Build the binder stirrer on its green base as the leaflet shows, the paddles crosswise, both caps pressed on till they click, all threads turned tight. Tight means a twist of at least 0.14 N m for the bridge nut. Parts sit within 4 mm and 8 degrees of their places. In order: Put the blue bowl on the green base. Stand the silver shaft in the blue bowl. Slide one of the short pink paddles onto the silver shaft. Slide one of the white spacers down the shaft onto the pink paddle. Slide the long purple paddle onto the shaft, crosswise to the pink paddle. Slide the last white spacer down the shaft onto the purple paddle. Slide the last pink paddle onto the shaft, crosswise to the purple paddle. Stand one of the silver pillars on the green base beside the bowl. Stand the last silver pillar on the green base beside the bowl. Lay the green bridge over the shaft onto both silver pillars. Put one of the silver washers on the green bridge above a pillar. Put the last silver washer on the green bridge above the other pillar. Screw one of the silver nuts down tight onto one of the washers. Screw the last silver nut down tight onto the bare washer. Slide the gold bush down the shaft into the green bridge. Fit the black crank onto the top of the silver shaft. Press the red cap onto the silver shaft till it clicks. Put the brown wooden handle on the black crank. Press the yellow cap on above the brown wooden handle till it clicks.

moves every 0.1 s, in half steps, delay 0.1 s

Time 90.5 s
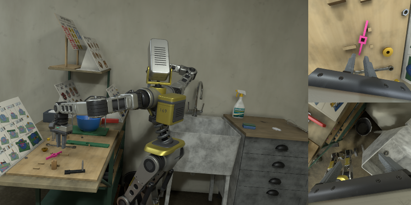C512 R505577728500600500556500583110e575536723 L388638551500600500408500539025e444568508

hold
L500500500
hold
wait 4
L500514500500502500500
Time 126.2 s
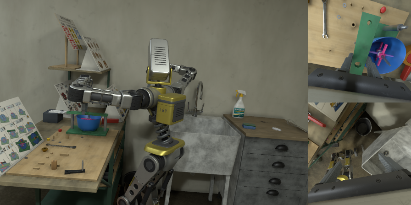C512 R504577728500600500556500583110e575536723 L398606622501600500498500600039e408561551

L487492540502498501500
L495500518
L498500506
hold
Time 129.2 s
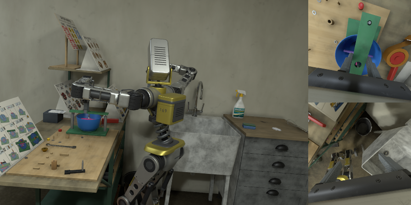C512 R505577728500600500556500583110e575536723 L395612644500600500496500600039e404562573

L500514500
L500506500
hold
hold
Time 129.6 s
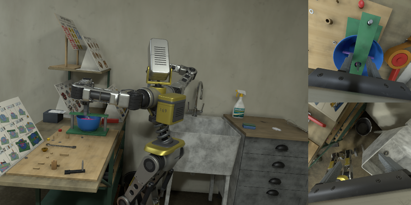C512 R505577728500600500556500583110e575536723 L395615644500600500496500600039e404564573

L500502500500498500511
hold
hold
hold
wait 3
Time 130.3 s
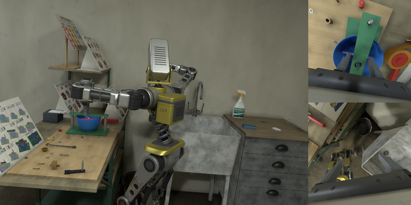C512 R505577728500600500556500583110e575536723 L395615644500600500495500600050e404564573

hold
L500480500
L499460494500500500497
L490450476
L482456451500500500497
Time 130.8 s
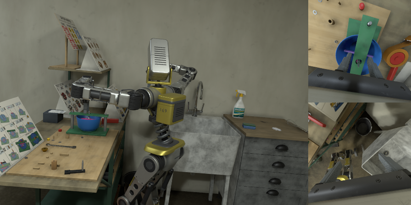C512 R505577728500600500556500583110e575536723 L395610643500600500495500600047e404562572

L472482425
L465512406500500500496
L463538399e517514415
L463552402498500499497
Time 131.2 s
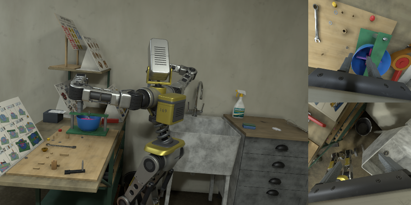C512 R505577728500600500556500583110e575536723 L388608626500600500495500600040e406562559

L465558406
L466564409500500500497
L466568411
L467570414499500502497
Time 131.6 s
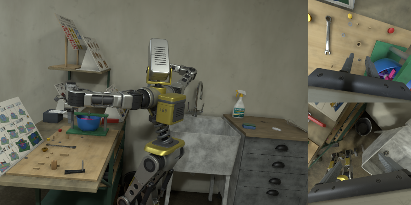C512 R505577728500600500556500583110e575536723 L380621606501600500495500600034e411566543

L470568421
L474564431
L482552451500500500500
L490536472
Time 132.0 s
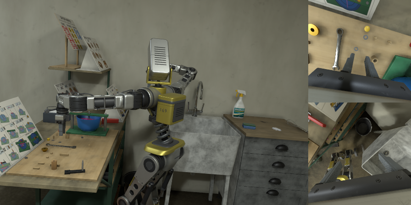C512 R505577728500600500556500583110e575536723 L374636590500600500495500600031e416571533

L495518487
hold
hold
hold
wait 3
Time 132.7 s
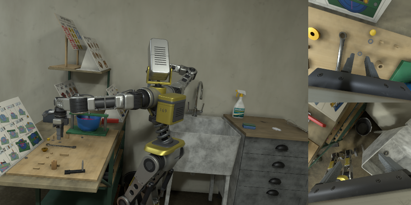C512 R505577728500600500556500583110e575536723 L373639588500600500496500600031e417572532

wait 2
L499504502500516500500
L499510502500534500500
L497518501500542500500
L498524499500540500500
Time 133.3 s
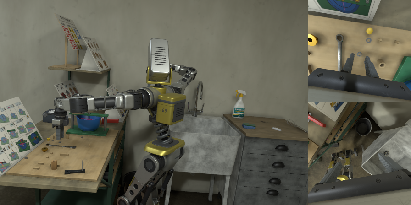C512 R505577728500600500556500583110e575536723 L373640588500600500512500599031e417572532

L498526499500526500500
L500526500
L500516500
L500506500500500500468
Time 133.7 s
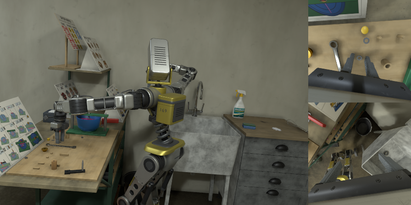C512 R505577728500600500556500583110e575536723 L373645588500600500527500596031e416574533

hold
hold
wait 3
L503486502
L508464506
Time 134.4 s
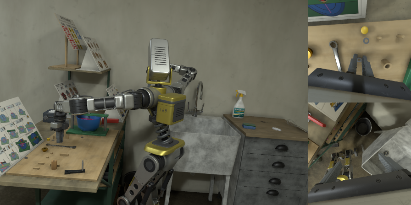C512 R505577728500600500556500583110e575536723 L373645588500600500527500596015e416574533

L521438519e502478494
L537422535
L551422552
L563428563
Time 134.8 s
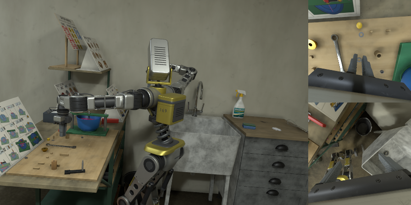C512 R505577728500600500556500583110e575536723 L377634592500600500527500596015e417570532

L569436569
L574444573
L577452575
L578456578e474478552
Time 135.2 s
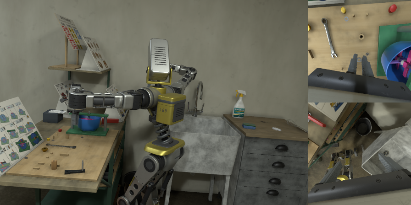C512 R505577728500600500556500583110e575536723 L392620606500600500527500596015e413567538

L579460579e473472564
L579464579
L581470580
L581474580
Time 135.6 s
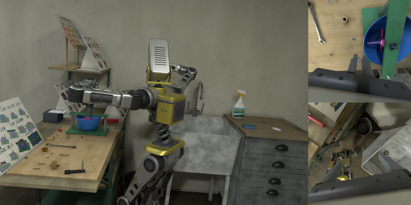C512 R505577728500600500556500583110e575536723 L409611623500600500527500596015e408562551

L577480575
L570486568
L553494551
L534502535
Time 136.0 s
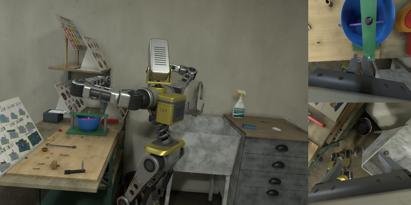C512 R505577728500600500556500583110e575536723 L426606639500600499527501596015e405558570

L516504519
hold
hold
hold
